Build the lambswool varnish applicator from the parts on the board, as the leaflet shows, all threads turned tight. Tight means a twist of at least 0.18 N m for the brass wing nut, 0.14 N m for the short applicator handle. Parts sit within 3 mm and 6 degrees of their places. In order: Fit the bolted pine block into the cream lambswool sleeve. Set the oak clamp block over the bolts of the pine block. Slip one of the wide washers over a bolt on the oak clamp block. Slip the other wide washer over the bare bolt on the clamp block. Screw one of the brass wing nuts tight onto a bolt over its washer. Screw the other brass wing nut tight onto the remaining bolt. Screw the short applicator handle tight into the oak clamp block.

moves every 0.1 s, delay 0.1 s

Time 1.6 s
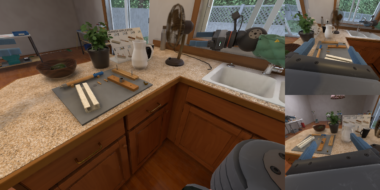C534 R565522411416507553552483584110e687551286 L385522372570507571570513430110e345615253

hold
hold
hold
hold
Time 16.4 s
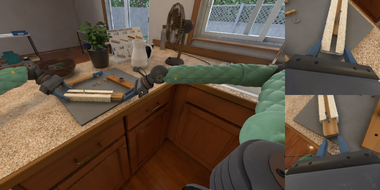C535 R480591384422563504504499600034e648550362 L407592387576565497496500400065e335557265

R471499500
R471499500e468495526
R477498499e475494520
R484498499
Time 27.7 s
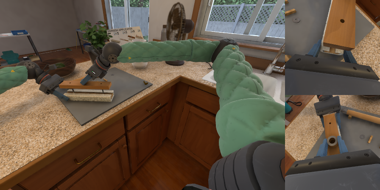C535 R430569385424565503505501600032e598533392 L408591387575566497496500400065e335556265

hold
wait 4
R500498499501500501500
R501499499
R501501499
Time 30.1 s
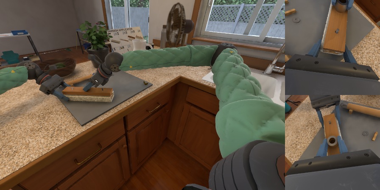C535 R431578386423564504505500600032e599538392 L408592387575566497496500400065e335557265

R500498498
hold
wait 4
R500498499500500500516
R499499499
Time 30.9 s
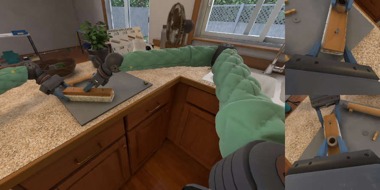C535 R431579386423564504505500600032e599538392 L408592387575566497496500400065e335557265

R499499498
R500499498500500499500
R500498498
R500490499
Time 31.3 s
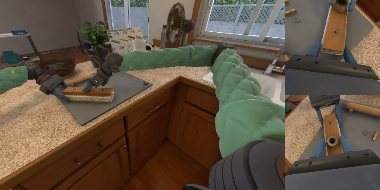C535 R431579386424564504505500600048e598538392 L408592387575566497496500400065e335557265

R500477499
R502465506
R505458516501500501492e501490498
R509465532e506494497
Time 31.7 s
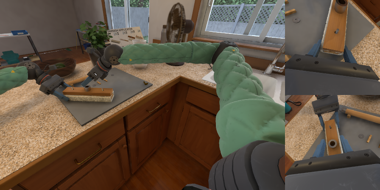C535 R431568388424564504505500600048e599535392 L408592387575566497496500400065e335557265

R513484545500500501500e506505498
R515496553500499501500e507512499
R516498557e505513500
R515498555500500501500e501511501
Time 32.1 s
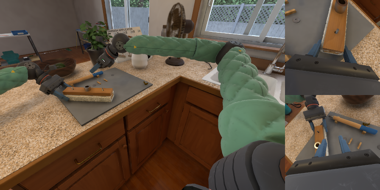C535 R438562412423563503504500600040e605536389 L408592387575565497495500400065e335557265

R515498554500500501500
R516498555
R516499556501500501500
R515503554501500502500
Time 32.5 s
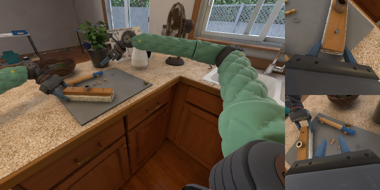C535 R444562436422562503503500600040e605540390 L408591386576565497496500400065e335557265

R515511551
R512523543500500501500e486516507
R509536532500500501500e488520506
R506537520e489520505
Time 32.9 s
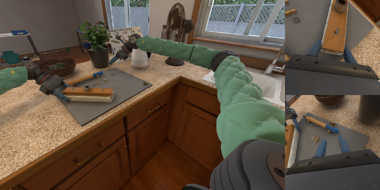C535 R449571454421561502502500600040e604546390 L408592386575565497495500400065e335558265

R503531509501500501500e491518504
R500517502e492511504
R500505499
R500499498
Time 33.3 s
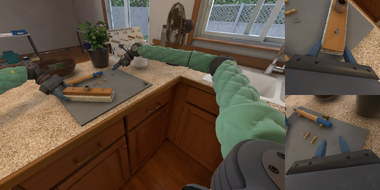C535 R451582459420560502502500600040e603551391 L407592386576565497495500400065e335557264

hold
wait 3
R495507498
R490515498
R488520499499500500500
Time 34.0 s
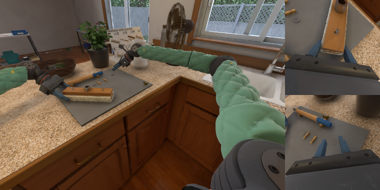C535 R450583459420560502502499600040e603551391 L407592386576565497496500400065e335557265

R490519499
R494515498
R498509498
R500503499
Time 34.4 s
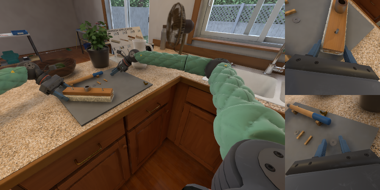C535 R446592459420560501502501600040e600555392 L408592386576565497496500400065e335557264

hold
R499501498500500500500
R499501498500500500482
hold
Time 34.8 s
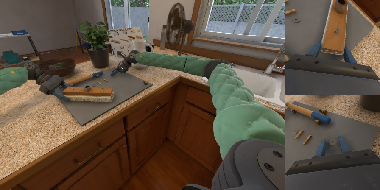C535 R446593459419559502502500600040e600556392 L408592386576565497496500400065e335557265

hold
hold
hold
hold
R500489494
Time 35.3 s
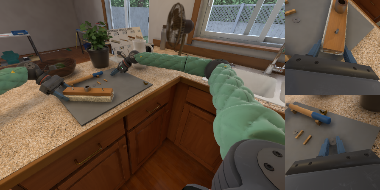C535 R446593459419559502502500600023e600556392 L408592386576565497496500400065e335557265

R501477488500499499500
R503465476
R505461464500499500500e510484496 Le504504506
R506463457500498500500
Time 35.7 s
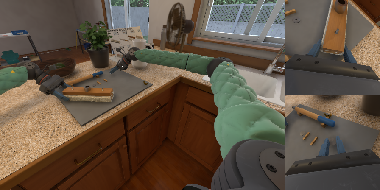C535 R447583452420560501501500600023e605550390 L408592386576565496495500400065e335557264

R506466452
R506478447500498499500
R507488444500497500500
R507496442e513498493
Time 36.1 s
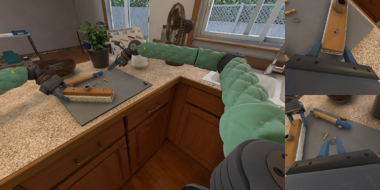C535 R449572434420560500499500600023e611546387 L408592386576565497496500400065e335557265

R507498444500498500500e512495493
R506499443500497500500
R507501442
R507503444499498499500
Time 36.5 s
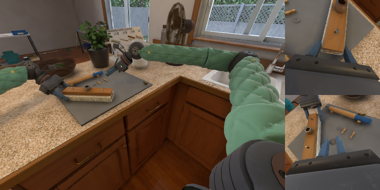C535 R452571410420560497496499600023e620544383 L407591386576565497496500400065e335557265

R506505449499498499500
R504504459500498500500
R503503471 L500498499500500501500
R502501484
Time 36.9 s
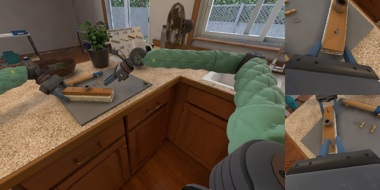C535 R455573387420560495494500600023e625545380 L407591387576565497496500400065e335557265

Re497497502 L500499498
hold
hold
hold
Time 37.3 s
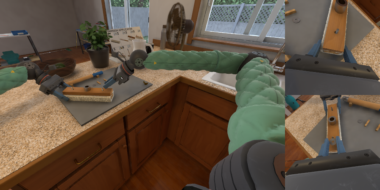C535 R456574385420560495494500600023e626544379 L407591387576565497496500400065e335557265

hold
hold
hold
R499499499
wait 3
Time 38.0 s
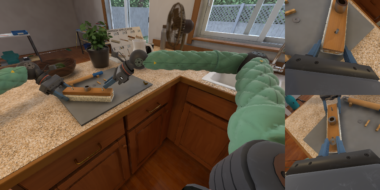C535 R456574385420560495493500600023e626544379 L407591386575566497496500400065e335557265

R494499498
R488499498
R487500498
R490500498
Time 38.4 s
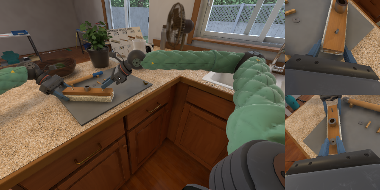C535 R452574385420560495493500600023e623544381 L407592386575566497496500400065e335557265

R495500498
hold
hold
hold
hold
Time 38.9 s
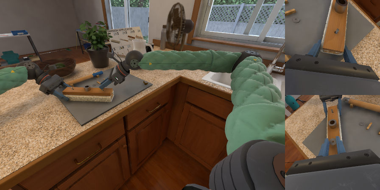C535 R451575385420560495493500600023e621543382 L407591386575566497496500400065e335557265

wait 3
R500497498
R500499498
R500502498
R500504498
R500504499
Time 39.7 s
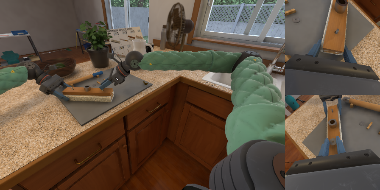C535 R451576385420560495493500600023e621544382 L407591386575566497496500400065e335557265

R500504499
R499504498
R499503498
hold
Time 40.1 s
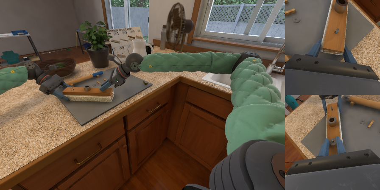C535 R451578385420560495493500600023e621545382 L407592386575566497496500400065e335557265

R500499499
hold
hold
R500499498500500500516 L500499499500500500516
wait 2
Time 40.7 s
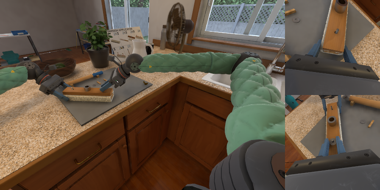C535 R451578385420560495493500600037e621545382 L407592387575566497496500400065e335557265

hold
hold
hold
R499494498 L500493498
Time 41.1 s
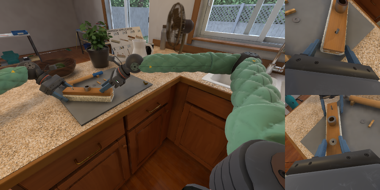C535 R451579385420560495493500600039e621545382 L407592387575566497496500400081e335557265

R500484498 L500480498
R500476499500503501531 L500465499500499500500
R501474499500508502500 L501450501501497499500e503481506
R502478499500510503500 L505449509501493498460e505479508
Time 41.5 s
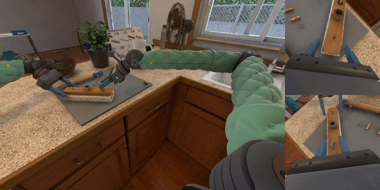C535 R451572385419559497497500600039e621544382 L408582387575566497497500400081e335554265

R501488498e497498501 L513463527500488498460
Re497497502 L522481544500485497460
L526491554500485497473
L525504552501484497500
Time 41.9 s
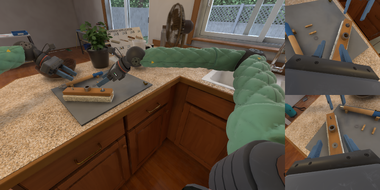C535 R451568385418557503504500600070e622541381 L415568404577563513517499401041e341545275

L521517544502484497500
L514528531502484497500
L506529516501488497500
L501522505501492498500
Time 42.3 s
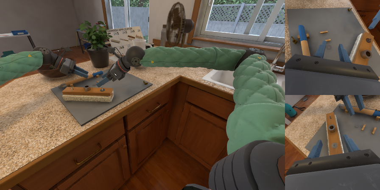C535 R451568385418557503504501600070e622541381 L422576418575560529536500407040e345549280

L500512500
hold
hold
hold
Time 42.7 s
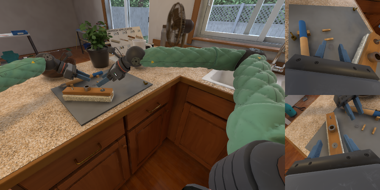C535 R451568385418557503504500600070e622541381 L422581419574559532540500408040e344552279

hold
hold
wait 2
L504507500
L509516502
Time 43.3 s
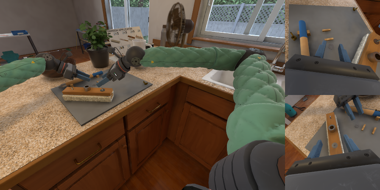C535 R451568385418557503504500600070e622541381 L422581419574559533540500408040e344552279

L511521502e509511511
L508519502501500501500e508511509
L505516500e507513508
L503511499
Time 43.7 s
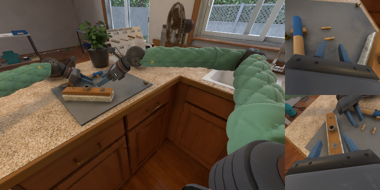C535 R451568385418557503504501600070e622541381 L426590420574559533540500408040e346555281

hold
L500501499500500500481
hold
hold
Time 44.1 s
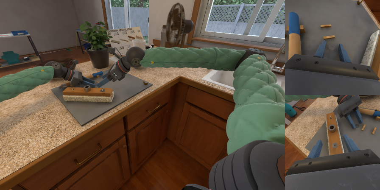C535 R451568385418557503504500600070e622541381 L426593421574559533540500408040e346558282

hold
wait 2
L500498498500500500500
hold
hold
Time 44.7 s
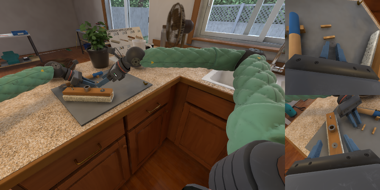C535 R451568385418557503504500600070e622541381 L426593421574558533540500408021e346558282

hold
L500498499500500500519
hold
hold
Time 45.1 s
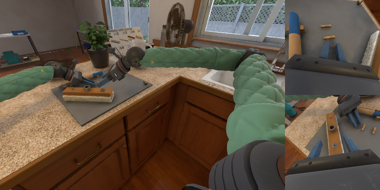C535 R451568385418557503504500600070e622541381 L427593421574558533540500408021e346558282

hold
hold
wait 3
L498487498500500501500
L496475496
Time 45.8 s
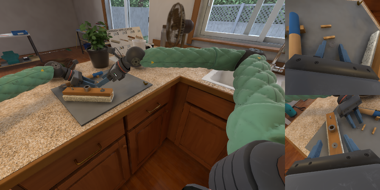C535 R451568385418557503504500600070e622541381 L427592421574559533540500408040e346558282

L491472493
L486479492
L489488494500499500500
L495495497
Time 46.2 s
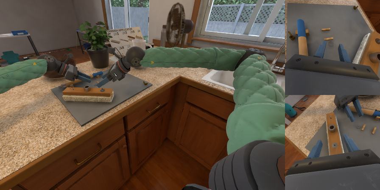C535 R451568385418557503504500600070e622541381 L422583419574559533541500409040e344553280

L500498499
hold
hold
hold
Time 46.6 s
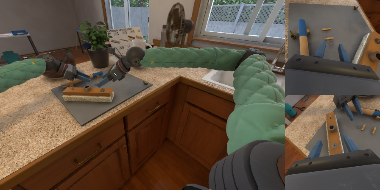C535 R451568385418557503504500600070e622541381 L422583419573559533541500409040e344552279

hold
L507506502500494500500
L514513506500487500500
L516517507501484500500
L515517506501484500500e503491503
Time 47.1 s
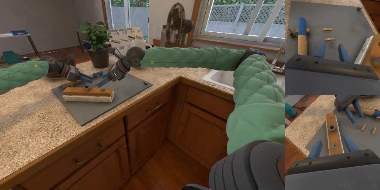C535 R451568385418557503504500600070e622541381 L426586421569559542552500414040e344550278

L510515503500489499500e504497505
L504510500e504503505
L500505499500499500500e504508506
L500502498e504510506
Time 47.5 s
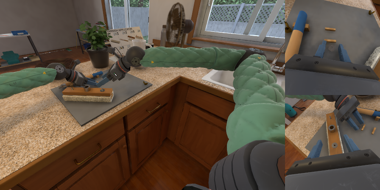C535 R451568385418557503504500600070e622541381 L429592422563559550562500422040e343548279

Le504506505
hold
hold
L500500499500500501481
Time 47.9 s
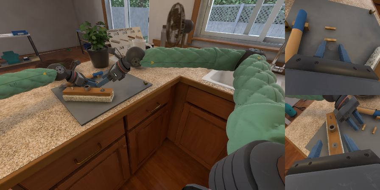C535 R451568385418557503504500600070e622541381 L429592422563559551563500422040e344547279

hold
hold
hold
hold
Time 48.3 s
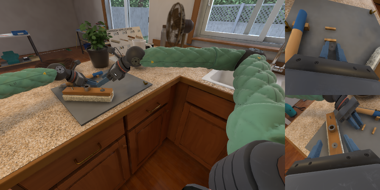C535 R451568385418557503504500600070e622541381 L429592422563559551563500422023e344547279

hold
L498489496
L496476493500500500500
L493462485500499500500
L489457477500498500500
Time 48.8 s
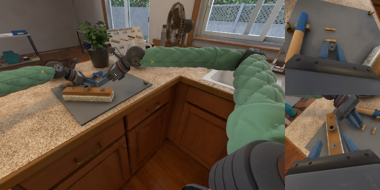C535 R451568385418557503504501600070e622541381 L428588421563559551563500422023e343544277

L484459469500498500500
L481467463500498500500
L477482458500498500500e480492464
L474494453500498500500e478497458
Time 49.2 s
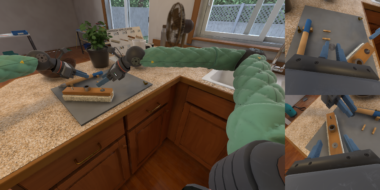C535 R451568385418557503504500600070e622541381 L422572409561559553565500424023e336534265

L476502453500498500500e480503459
L478506457500498499500e483507462
L483505467500498499500e488509472
L488505477e492508481
